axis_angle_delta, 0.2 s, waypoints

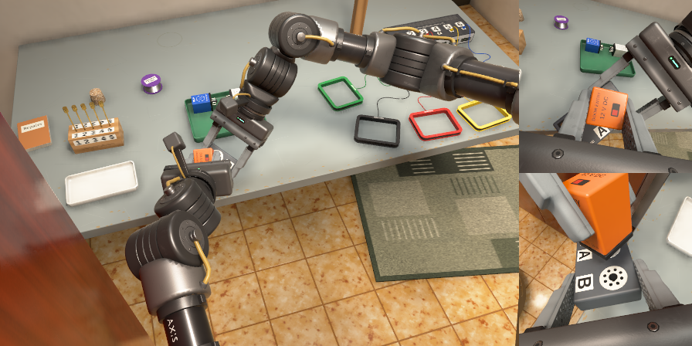R 664 -213 136, 33 56 -76, 94 -15 29, 65. L 665 -167 195, 35 -81 -47, -90 -44 7, 34. Camera 348 276 828, 26 -56 -79, -92 -39 -2

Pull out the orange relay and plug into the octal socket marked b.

right position: 0.0 0.0 0.1; rotation: 0.37 -0.91 -0.21 0.1; gripper: 5.5
left position: -0.1 -0.6 0.2; rotation: -0.19 0.48 0.86 14.6; gripper: 0.0
